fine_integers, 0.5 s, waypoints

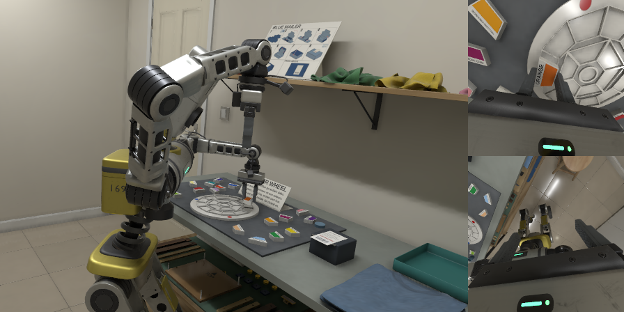R 283 -190 450, 0 0 -100, 0 -100 0, 110. L 330 487 80, 0 1 -100, -95 32 0, 37. Base. Camera 269 -1121 598, -1 98 -20, 100 3 9
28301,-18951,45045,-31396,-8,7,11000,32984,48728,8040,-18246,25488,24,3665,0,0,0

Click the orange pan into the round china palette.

28322,-18961,45034,-31398,-4,-4,11000,32591,48910,6927,-18265,25498,52,2665,52,16,-7
